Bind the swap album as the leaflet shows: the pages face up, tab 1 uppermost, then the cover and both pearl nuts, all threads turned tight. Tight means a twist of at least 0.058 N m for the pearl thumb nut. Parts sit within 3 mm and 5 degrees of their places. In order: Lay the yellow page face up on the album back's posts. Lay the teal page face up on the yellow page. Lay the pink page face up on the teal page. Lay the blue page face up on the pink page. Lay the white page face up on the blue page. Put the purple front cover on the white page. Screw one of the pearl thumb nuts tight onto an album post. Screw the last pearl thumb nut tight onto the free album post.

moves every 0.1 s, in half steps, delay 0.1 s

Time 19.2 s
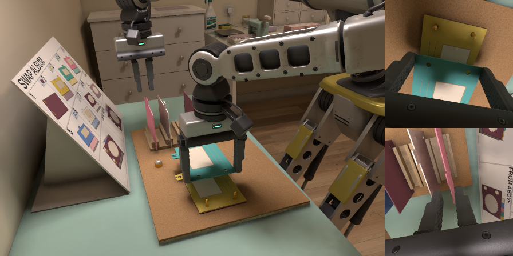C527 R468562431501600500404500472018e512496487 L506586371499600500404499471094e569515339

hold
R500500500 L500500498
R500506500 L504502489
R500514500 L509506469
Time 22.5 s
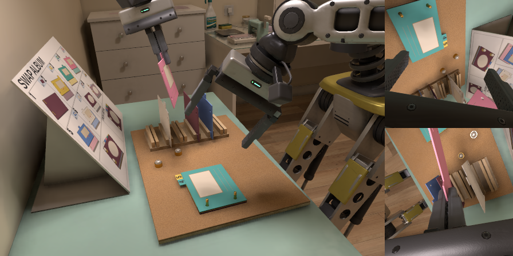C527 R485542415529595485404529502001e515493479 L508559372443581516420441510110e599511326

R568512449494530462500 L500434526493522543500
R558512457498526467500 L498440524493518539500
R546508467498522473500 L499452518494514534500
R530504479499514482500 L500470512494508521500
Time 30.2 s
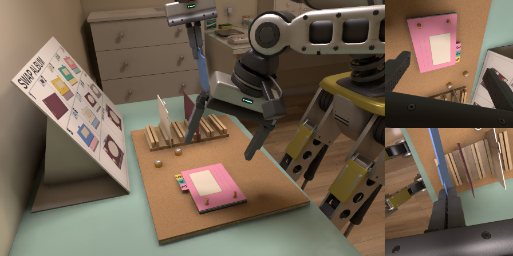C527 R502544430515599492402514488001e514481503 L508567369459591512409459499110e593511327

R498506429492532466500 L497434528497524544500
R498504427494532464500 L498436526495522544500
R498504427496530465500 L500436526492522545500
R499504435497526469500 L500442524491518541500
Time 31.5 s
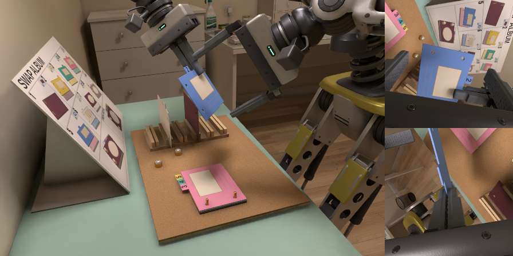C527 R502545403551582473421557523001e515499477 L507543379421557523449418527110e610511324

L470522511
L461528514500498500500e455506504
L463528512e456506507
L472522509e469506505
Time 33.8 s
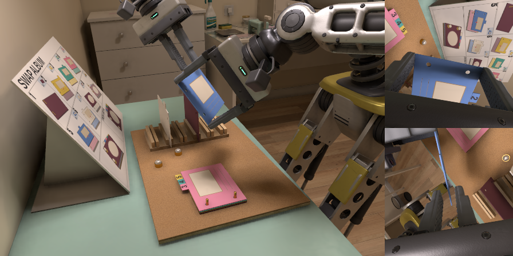C527 R496540407547584475417553520019e515496477 L498553381425563522442422523094e598513326

R469532541502480527500 L509552485507480459500
R471534542502478527500 L511552486505480458500
R471534540503476527500 L511552486505478458500
R471532540506476525500e498488526 L511550484503476458500
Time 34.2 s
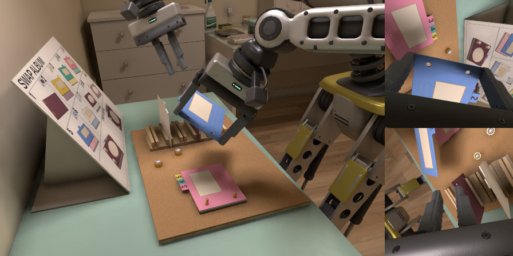C527 R490547416534592482407535507019e513494484 L500564378445582516418443509094e591513328

R471532540506478525500e498486526 L511550484501476460500e458496519
R471532540506478525500e496490526 L513550486499476459500
R471532540506476523500e496492524 L511548486499474461500
R471534540508476524500 L513548484497474461500
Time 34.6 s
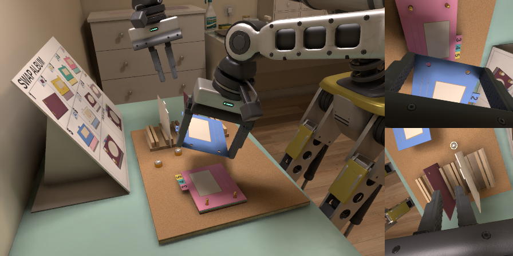C527 R483554424518598490402517492019e512492489 L503575375470595509405470492094e581513331

R469534539510476524500 L513548484494474462500
R474528536509478520500 L511542486494476466500
R479522529507482515500 L508534489493480472500
R487514518504488511500 L507522493495488483500
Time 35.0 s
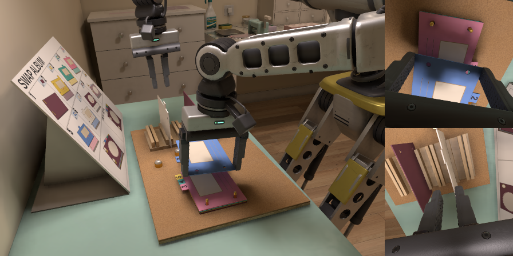C527 R477560432504600498403503476019e512491494 L505585372495600502403495475094e572514337

R495506507 L503508496497494493500
hold
hold
L500500500
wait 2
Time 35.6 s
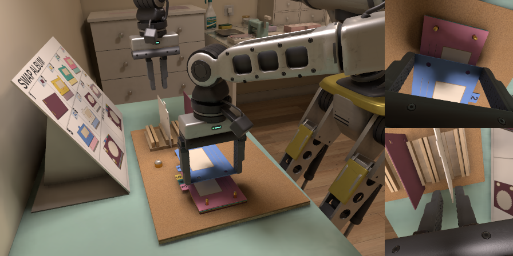C527 R476562434500600500404500472019e512491495 L506586371500600500404500471094e569515339

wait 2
R502510500 L505504481
R502520500 L513508460502500500500
R500528500502500500500 L515512450
R498530500 L514510454
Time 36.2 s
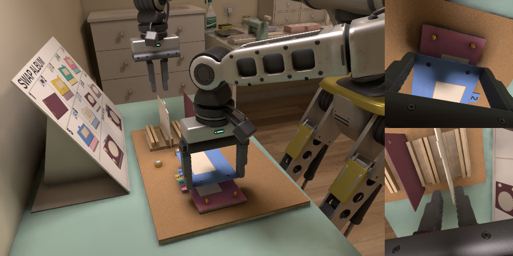C527 R476564434500600500404500472019e511492495 L507587367500600500404500471094e571516338

R500532500 L509512471
R500528500 L502516488
R500524500 L500516498
R500518500 L500516500
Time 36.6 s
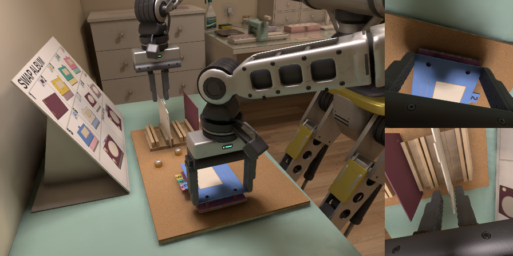C527 R476570434500600501404500472019e511495494 L509590361500600501404500471094e575517336

R500510500 L500512500
R500506500 L500508500
hold
hold
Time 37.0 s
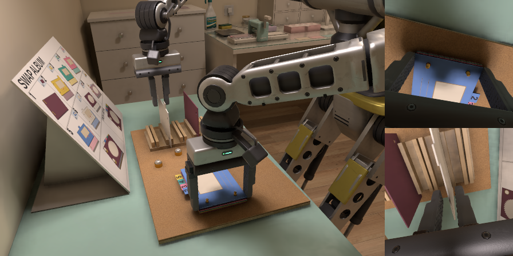C527 R476573434500600500404500472019e511497494 L509593360500600501404500471094e574518336

hold
R500500500500500500481 L500500500500500500510
L500500500500500500508
hold
hold
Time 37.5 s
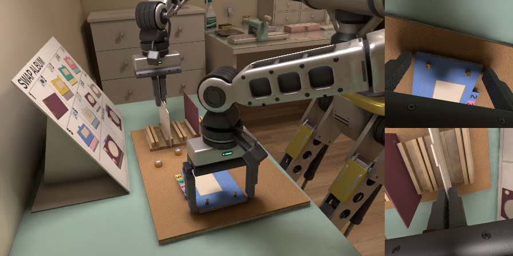C527 R476573434500600500404500472001e511497494 L509593360500600501404500471102e574518336

R500480500 L500486500
R500444500 L500460500
R500410500 L499444506503506509500
R500392500 L498444514505514519500
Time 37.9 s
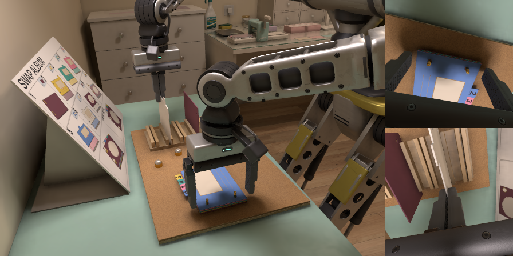C527 R476568434500600501404500472001e511494494 L509589360500600501404500471102e575516335

R505396497498502498500 L497446520507522530500
R510412488497508493500 L498442524506526538500
R521440471494516485500 L497440528505528541500
R534470453490524476500e507498469 L495440528505528541500
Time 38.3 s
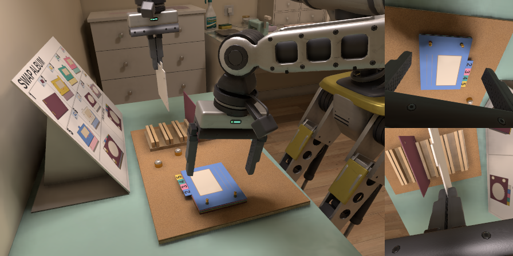C527 R477547433502600499403502475001e513485495 L509577364480598506403481485102e584513330

R542492442489530470500 L495438528501528541508
R545498441489532468500 L497438528499526542500
R547502441491532468500 L499438528498526544500
R549504441492532466500 L500436526497524544500
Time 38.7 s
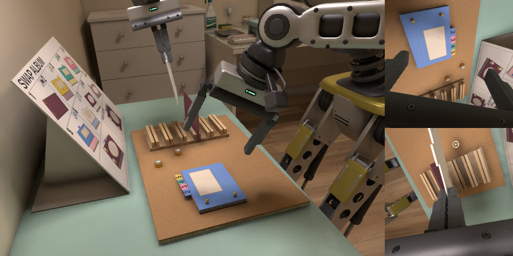C527 R486543422521597490402520494001e514487487 L508564370453587513412452504110e596511326

R551506442494532464500 L498436526495522544500
R548508443496530465500 L498436526493522543500
R545510449498526467500 L500442524491518539500
R538510458498520473500 L501452518492514533500
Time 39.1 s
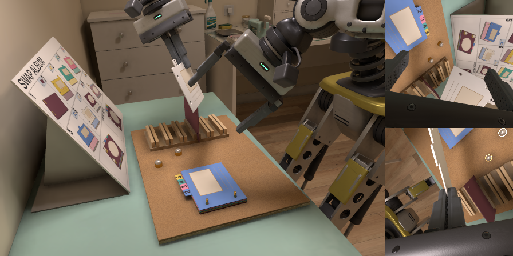C527 R496544410541589478412545515001e515494481 L507550376430568520435427520110e606511325

R523506473499514482500 L500468512496508522500
R510502490 L499488506498504510500
R502500498 L500498502
hold
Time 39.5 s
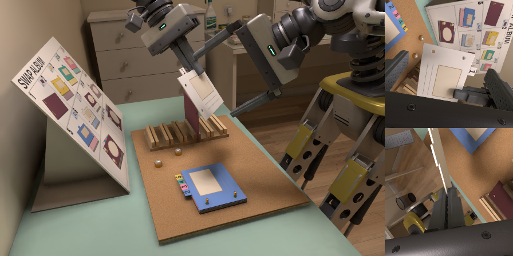C527 R502545403551582473421557523001e515498477 L508543379421556523450418527110e610511324

hold
hold
L483512505e480498501
L468522511e461502503
L459528513e455508504
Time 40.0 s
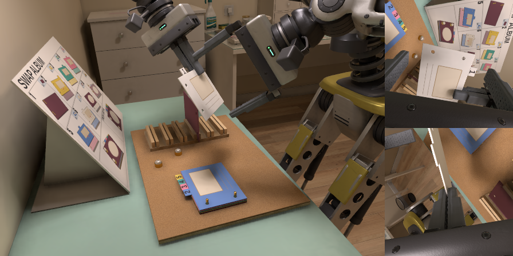C527 R502545403550582473421556523001e515498477 L506544379421556523450418527110e609511324

L461528512e459512505
L472522507e469506505
L483514505e481502503
L491504503e489500502
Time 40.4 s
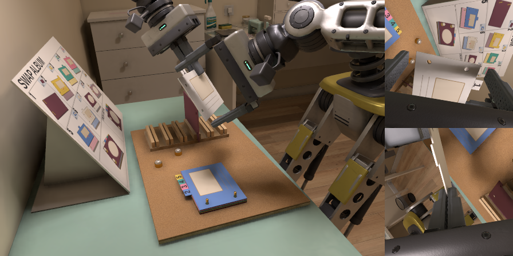C527 R502545403550582473421556523001e515498477 L499549382421556523449418527110e600513326

Le496500501
hold
L500500500500500500479
hold
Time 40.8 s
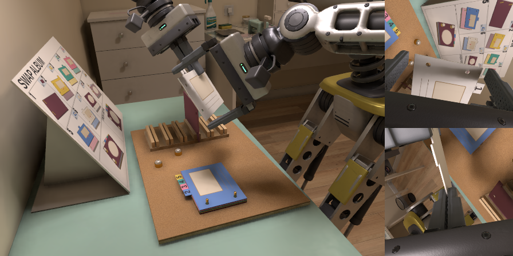C527 R502545403551582473421556523001e515498477 L498550382421556523450418527110e599513326

hold
hold
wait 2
R500500500500500500518
hold
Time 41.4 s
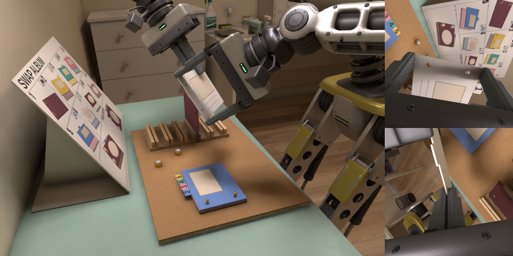C527 R502545403550582473421556523003e515498477 L498550382421556523450418527094e599513326

hold
hold
R491488505 L500502498500500498500
R477468514500498502500 L502506498501498494500
R473470528500494510500 L503520494503494484500
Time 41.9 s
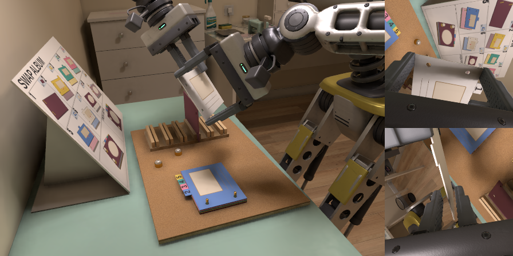C527 R501544404551582473421556523019e515498477 L498550382421557523449418527094e599513326

R481494539501486518500 L506538491507488471500
R490520547500480524500 L508548487509484461500
R492530547502480527500e488472557 L511552486507480457500
R494534548503478527500 L511554486505478458500
